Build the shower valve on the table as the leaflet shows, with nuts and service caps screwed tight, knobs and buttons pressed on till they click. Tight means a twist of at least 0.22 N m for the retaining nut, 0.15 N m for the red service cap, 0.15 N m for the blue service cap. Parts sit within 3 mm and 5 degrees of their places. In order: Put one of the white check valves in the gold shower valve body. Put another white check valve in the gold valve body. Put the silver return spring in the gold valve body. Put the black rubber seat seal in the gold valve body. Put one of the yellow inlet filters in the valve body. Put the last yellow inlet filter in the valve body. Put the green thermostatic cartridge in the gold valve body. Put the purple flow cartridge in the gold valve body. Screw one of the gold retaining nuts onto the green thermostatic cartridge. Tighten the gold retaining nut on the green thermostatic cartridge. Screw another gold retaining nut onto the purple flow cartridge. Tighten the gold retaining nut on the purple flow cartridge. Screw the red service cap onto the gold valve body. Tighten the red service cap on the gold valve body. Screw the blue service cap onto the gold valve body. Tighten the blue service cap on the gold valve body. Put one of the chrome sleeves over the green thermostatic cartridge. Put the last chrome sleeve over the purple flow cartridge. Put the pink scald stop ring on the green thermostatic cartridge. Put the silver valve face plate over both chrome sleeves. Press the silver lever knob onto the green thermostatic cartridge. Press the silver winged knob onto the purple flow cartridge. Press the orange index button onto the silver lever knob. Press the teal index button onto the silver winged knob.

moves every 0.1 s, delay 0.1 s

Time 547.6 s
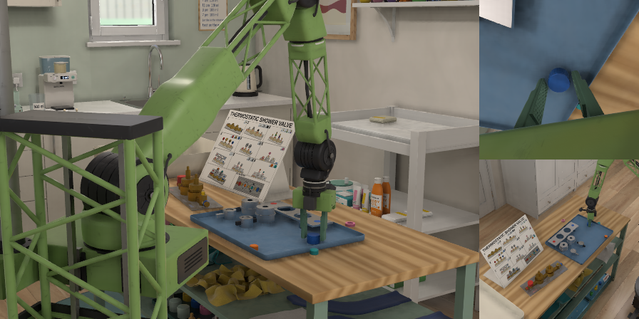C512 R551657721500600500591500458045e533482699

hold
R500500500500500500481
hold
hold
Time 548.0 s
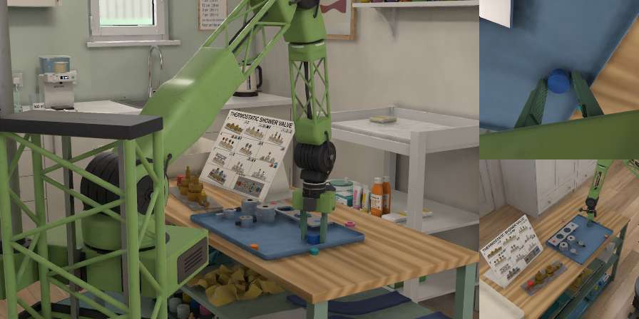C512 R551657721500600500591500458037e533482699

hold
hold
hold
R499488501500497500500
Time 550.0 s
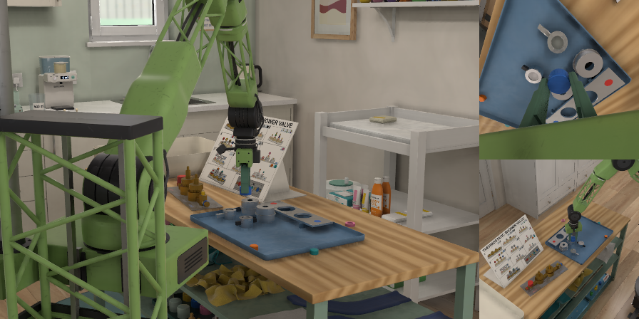C512 R500637782500600499494501600035e480477722

R463494545500457500500
R463495545500458501500
R462497545501460501500
R463500544501463500500
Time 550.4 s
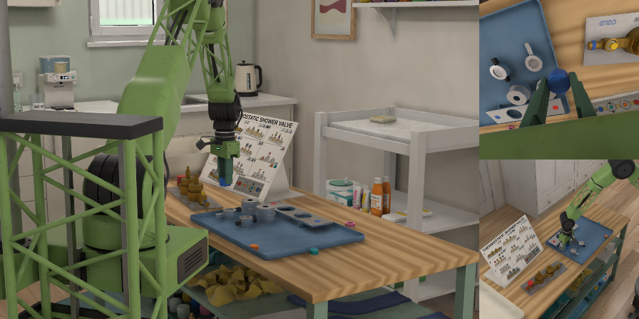C512 R484634802500600499435501576035e468483730

R466506542500466500500
R473514534500472500500
R481520523501479501500
R490520512501488501500
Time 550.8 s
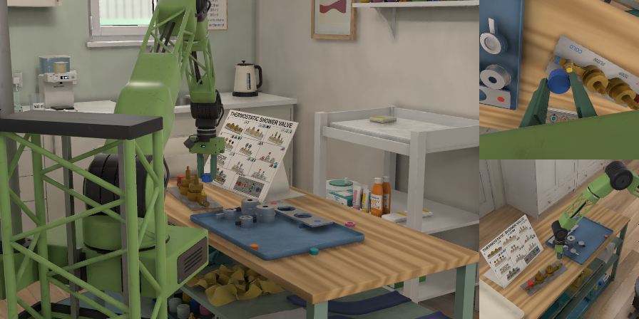C512 R470638818500600499408501539035e460494738

R497517504501494500500
R500509500
hold
hold
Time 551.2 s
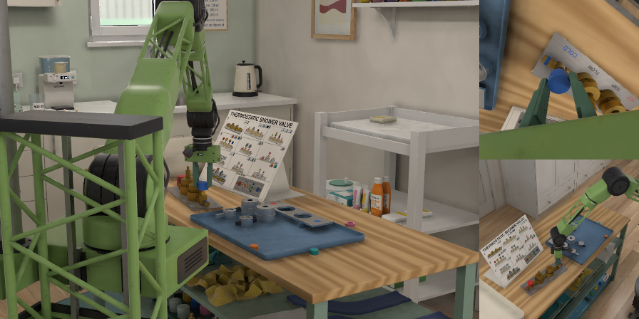C512 R469644820500600500405500530035e460497740

R500506499
R500512499
R500513499
R500508500
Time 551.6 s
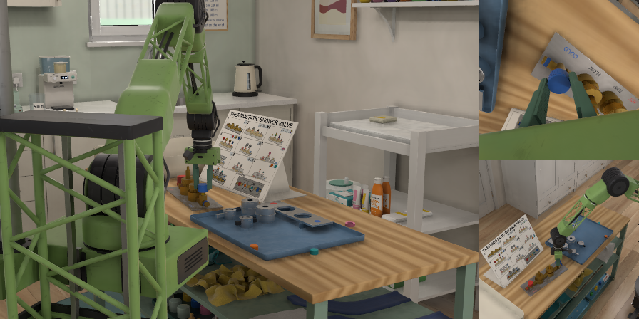C512 R469647819500600500405500531035e460499741

R500504500500504500500
R500503500500508500500
R500502500500510500500
R500503500500510500500
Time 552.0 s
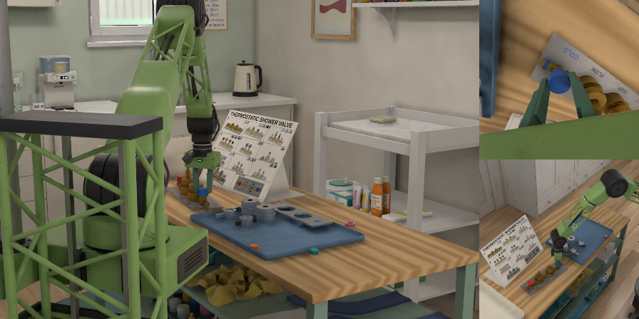C512 R469648819500600500407500538035e460500742

R500504500500510500500
R500504500500510500500
R500505500499508500500
R500504500499508500500
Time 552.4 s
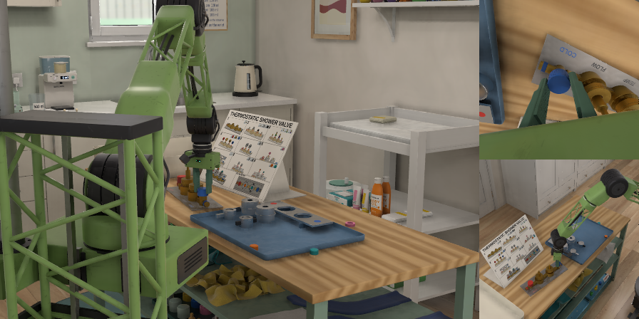C512 R469649819500600500414500551035e460501742

R500502499500520500500
R500502499500534500500
R500502499500541500500
R500502499500542500500
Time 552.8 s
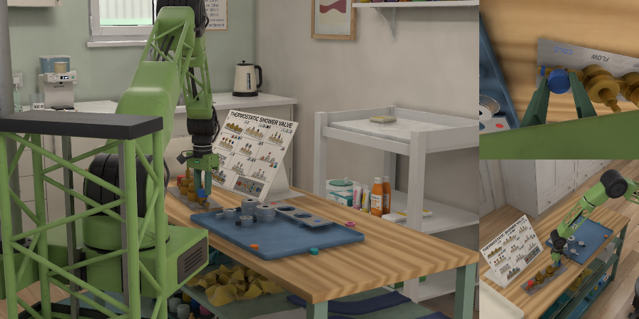C512 R469650819500600500438500578035e460501742

R500502499500542500500
R500502499500542500500
R500502499500542500500
R500502499500542500500
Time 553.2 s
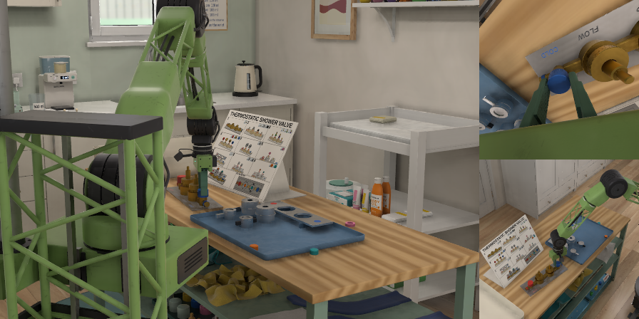C512 R469650819500600500495500600035e460501742

R500502499500542500500
R500502499500542500500
R500502499500542500500
R500502499500542500500
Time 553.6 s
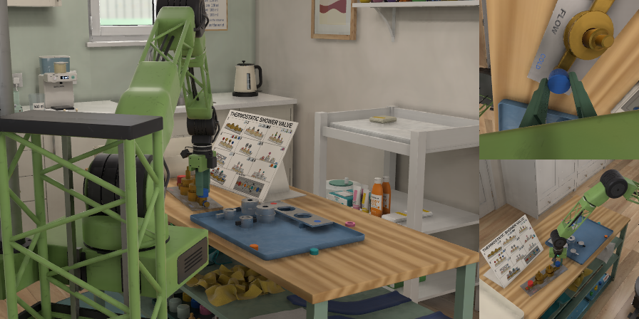C512 R469650819500600500555500584035e460501742

R500502499500543500500
R500502499500543500500
R500502499500542500500
R500502499500542500500
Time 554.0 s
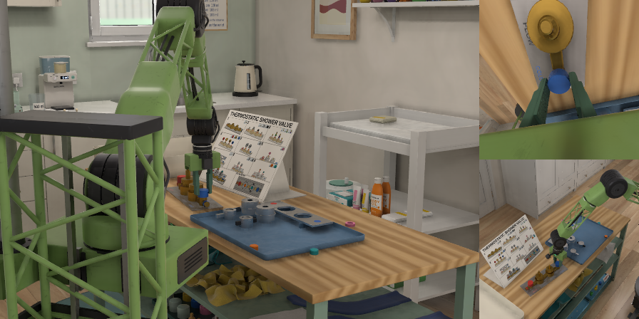C512 R469650819500600500594500535035e460501742

R500502499500542500500
R500501499500542500500
R500501499500542500500
R500501499500542500500
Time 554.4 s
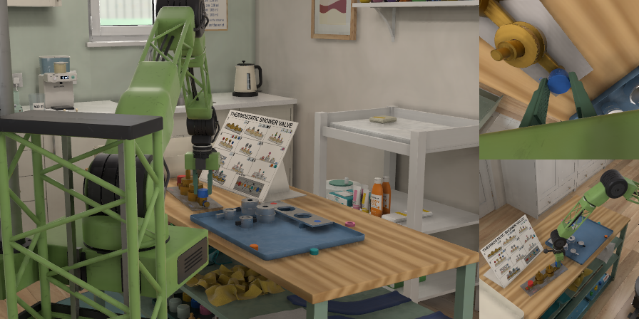C512 R469650819500600500596500474035e460501742

R500501499500542500500
R500501499500542500500
R500501499500542500500
R500501499500542500500
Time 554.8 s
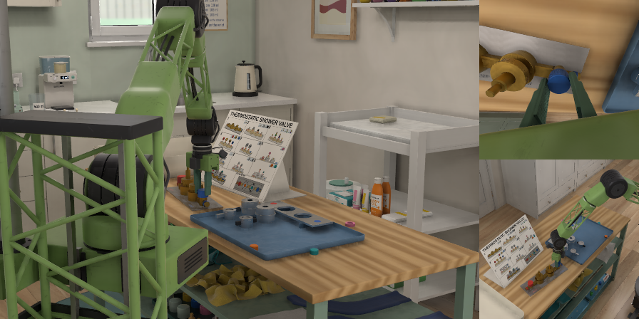C512 R469650819500600500563500422035e460501742

R500501499500542500500
R500501499500542500500
R500501499500542500500
R500501499500542500500
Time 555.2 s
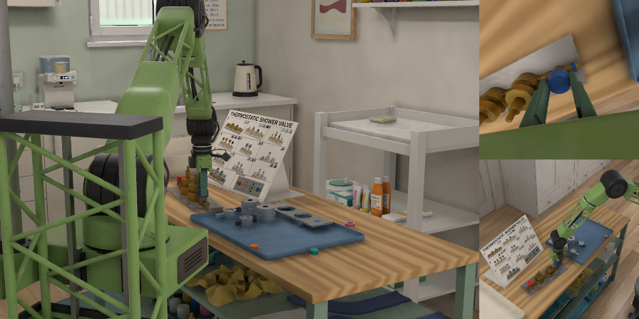C512 R469650819500600500505500400035e460501742

R500501500500542500500
R500501500500542500500
R500501500500542500500
R500501500500542500500
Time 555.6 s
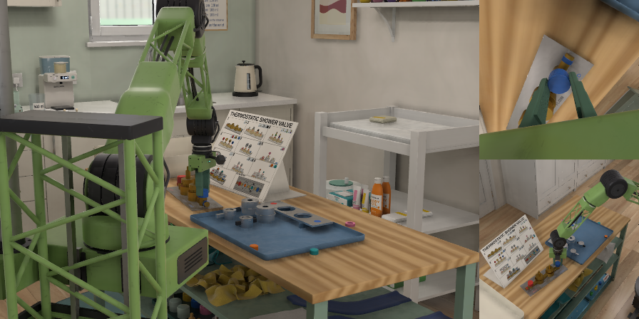C512 R469650819500600500445500416035e460501742

R500501499500542500500
R500501499500542500500
R500501499500542500500
R500501500500539500500
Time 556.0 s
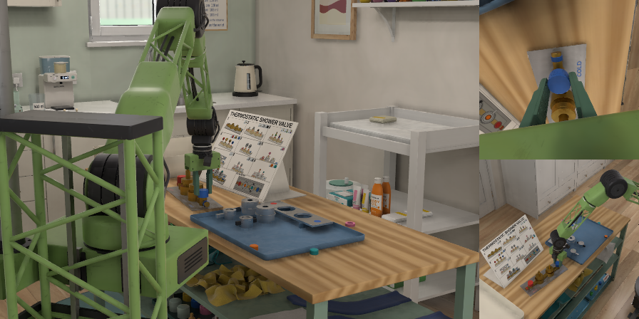C512 R469650819500600500406500465035e460501742

R500501500500524500500
hold
R500501499500501500500
hold
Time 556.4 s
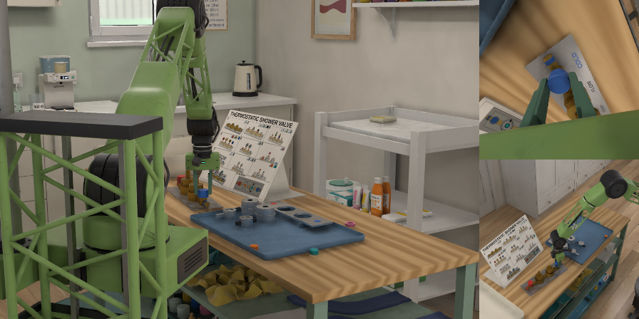C512 R469650819500600500400500494035e460501742

R500501499500500500510
R500501500500500500507
R500501500
hold
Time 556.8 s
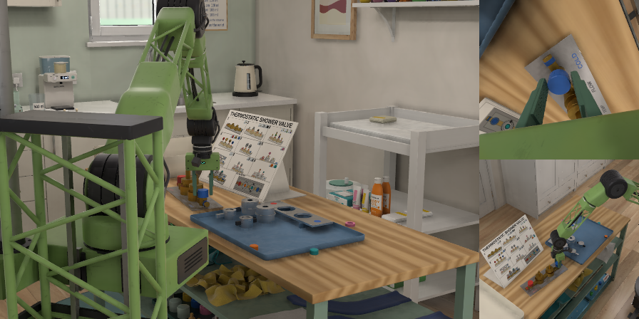C512 R469650819500600500400500494042e460501742

R500500500500497500500
R500500500500483500500
R500499500500467500500
R500499499500460500500
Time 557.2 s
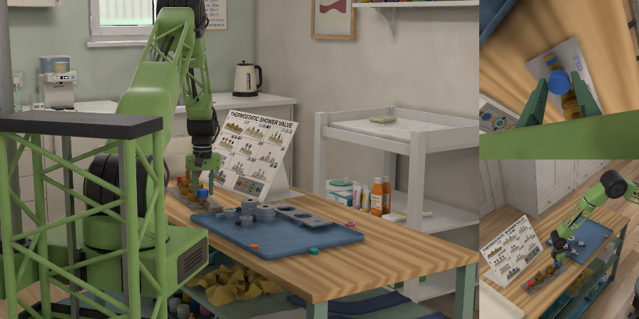C512 R469650819500600500405500469042e460501742

R500500500500460500500
R500500500500460500500
R500500500500460500500
R500500500500460500500
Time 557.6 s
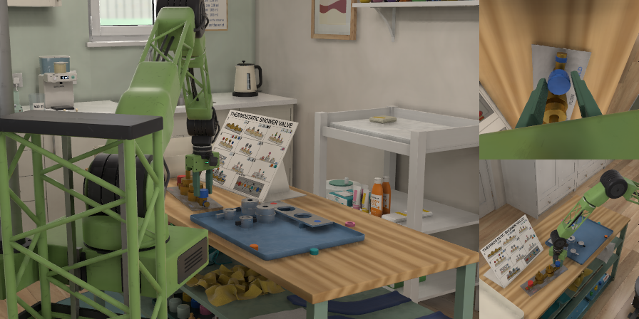C512 R469650819500600500439500420042e460501742

R500500500500460500500
R500500500500459500500
R500500500500459500500
R500500500500460500500
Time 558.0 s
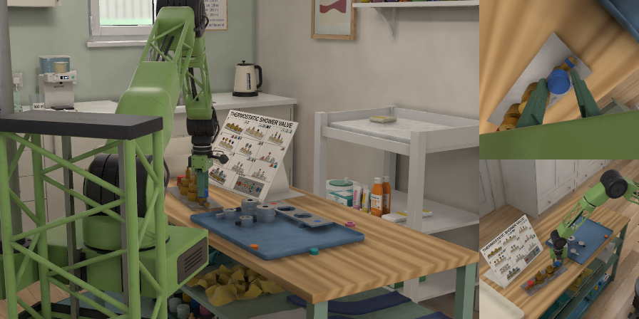C512 R469650819500600500496500400042e460501742

R500500500500460500500
R500500500500460500500
R500500500500460500500
R500500500500460500500
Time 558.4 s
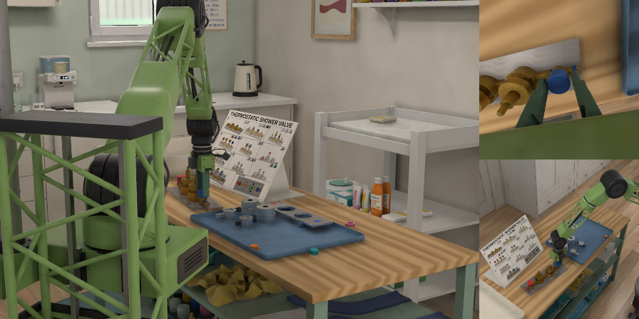C512 R469650819500600500554500416042e460501742

R500500500500460500500
R500500500500460500500
R500500500500459500500
R500500500500459500500
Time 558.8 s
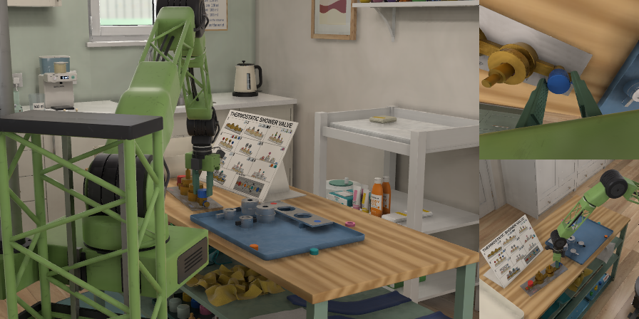C512 R469650819500600500592500462042e460501742

R500501500500460500500
R500500500500460500500
R500500500500460500500
R500500500500460500500
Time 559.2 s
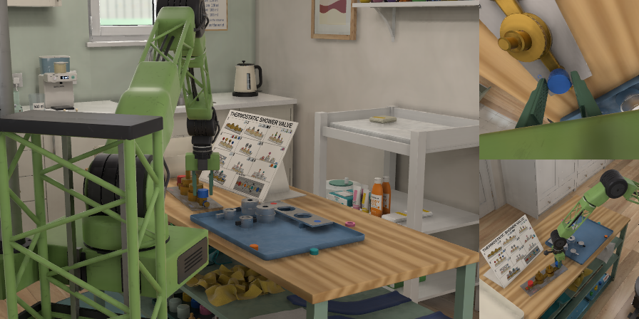C512 R469650819500600500598500521042e460501742

R500500500500460500500
R500500500500460500500
R500500500500459500500
R500500500500459499500
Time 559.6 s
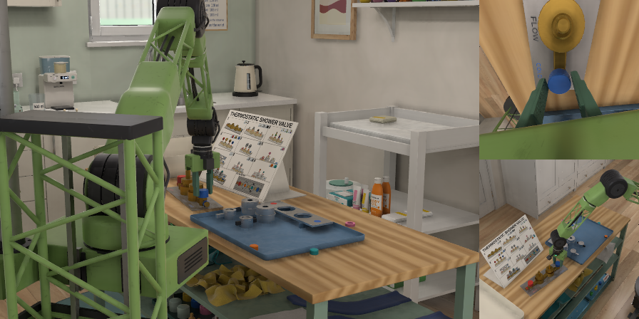C512 R469650819499600500568500573042e460501742

R500500500500460499500
R500500500500460500500
R500500500500460500500
R500500500500460500500
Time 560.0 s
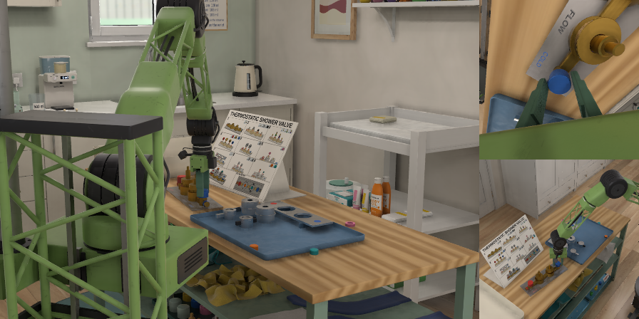C512 R469650819500600500514500599042e460501742

R500500500500460500500
R500500500500460500500
R500500500500459500500
R500500500500459500500
